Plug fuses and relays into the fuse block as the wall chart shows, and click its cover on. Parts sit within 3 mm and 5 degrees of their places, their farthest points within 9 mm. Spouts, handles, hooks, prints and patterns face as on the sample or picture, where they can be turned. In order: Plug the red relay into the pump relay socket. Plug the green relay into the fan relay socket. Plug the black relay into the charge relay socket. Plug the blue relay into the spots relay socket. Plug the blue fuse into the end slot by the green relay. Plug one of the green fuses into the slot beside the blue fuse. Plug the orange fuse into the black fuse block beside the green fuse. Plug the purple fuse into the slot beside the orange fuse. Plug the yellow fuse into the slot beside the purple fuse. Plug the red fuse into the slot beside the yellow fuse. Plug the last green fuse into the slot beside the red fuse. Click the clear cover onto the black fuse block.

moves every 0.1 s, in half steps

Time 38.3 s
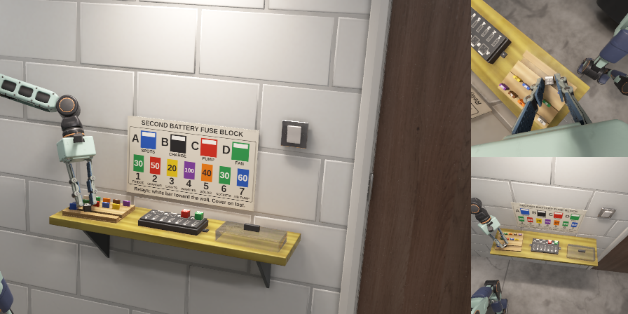C514 R396645684527589463420500441029e291560704

hold
R500500500
R500500500500500500471
hold
hold
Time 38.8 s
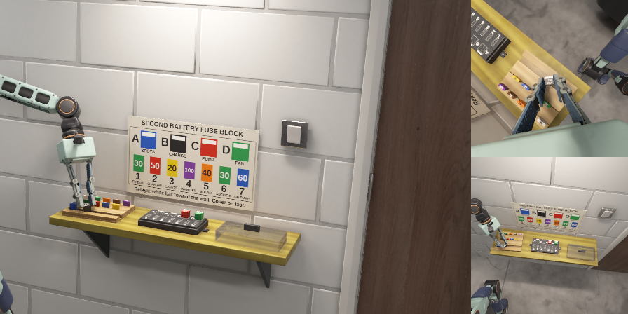C514 R396646684527589463420500440023e291560704

hold
hold
hold
hold
hold
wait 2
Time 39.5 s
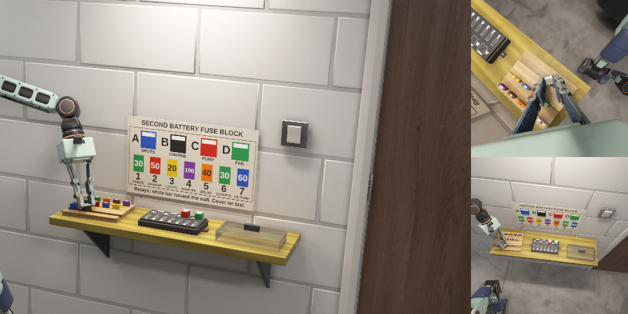C514 R396646684527589463420500440020e291560704

R500488500
R500472500
R500450502
R504438500500496500500
R516446498500484500500
